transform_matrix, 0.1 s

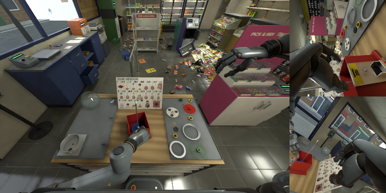R 518 -359 522, 8 39 -92, 18 90 40, 33, tips 17 22 124, 26 71 125, 6 71 125, -13 40 67. L 383 27 191, 72 18 -67, -33 94 -10, 36, tips 17 -11 125, 27 -83 127, 6 -44 72, -13 -40 64. Base. Head 0 46. Camera 131 0 761, 70 0 -72, 0 -100 0
right matrix: -0.981 0.176 0.085 0.518 0.195 0.900 0.390 -0.359 -0.008 0.399 -0.917 0.522; gripper: 0.033; thumb: 0.017 0.022 0.124; index: 0.026 0.071 0.125; middle: 0.006 0.071 0.125; ring: -0.013 0.040 0.067
left matrix: -0.614 -0.326 0.719 0.383 -0.292 0.940 0.177 0.027 -0.733 -0.102 -0.672 0.191; gripper: 0.036; thumb: 0.017 -0.011 0.125; index: 0.027 -0.083 0.127; middle: 0.006 -0.044 0.072; ring: -0.013 -0.040 0.064
base: 0.000 0.000 0.000
head: 0.000 0.802

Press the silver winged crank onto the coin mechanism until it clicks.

right matrix: -0.981 0.176 0.085 0.518 0.195 0.900 0.390 -0.360 -0.008 0.399 -0.917 0.522; index: 0.026 0.072 0.125
left matrix: -0.613 -0.328 0.719 0.362 -0.293 0.939 0.178 0.022 -0.734 -0.101 -0.672 0.209; gripper: 0.057; thumb: 0.017 0.003 0.124; index: 0.029 -0.096 0.125; middle: 0.006 -0.044 0.075; ring: -0.013 -0.041 0.067
